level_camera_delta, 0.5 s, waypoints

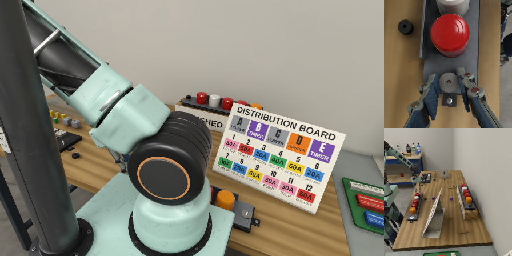R -171 515 604, 39 92 -3, -7 0 -100, 29. Base. Camera 558, 4 49 87, 100 -8 0

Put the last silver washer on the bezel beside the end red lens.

R501495500500500500510
